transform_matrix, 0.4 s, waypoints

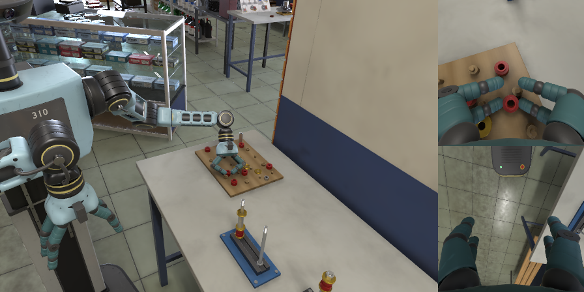R 412 -8 292, 0 0 -100, 0 100 0, 112, tips 19 -66 131, 19 66 131, -19 66 131, -19 -66 131. L 236 575 23, 52 -35 -78, -56 -83 0, 18, tips 19 17 109, 19 -17 109, -19 -19 110, -19 18 110. Base. Camera 883 -94 802, -60 57 -57, 67 74 3
right matrix: -1.000 0.000 -0.002 0.412 0.000 1.000 -0.002 -0.008 0.002 -0.002 -1.000 0.292; gripper: 0.112; thumb: 0.019 -0.066 0.131; index: 0.019 0.066 0.131; middle: -0.019 0.066 0.131; ring: -0.019 -0.066 0.131
left matrix: 0.648 -0.555 0.521 0.236 -0.431 -0.832 -0.350 0.575 0.627 0.002 -0.779 0.023; gripper: 0.018; thumb: 0.019 0.017 0.109; index: 0.019 -0.017 0.109; middle: -0.019 -0.019 0.110; ring: -0.019 0.018 0.110
base: 0.000 0.000 0.000

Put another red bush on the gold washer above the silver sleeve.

right matrix: -1.000 0.001 -0.002 0.412 0.001 1.000 -0.001 -0.008 0.002 -0.001 -1.000 0.292
left matrix: 0.660 -0.521 0.541 0.248 -0.406 -0.854 -0.327 0.568 0.632 -0.003 -0.775 0.072; middle: -0.019 -0.014 0.109; ring: -0.019 0.015 0.109
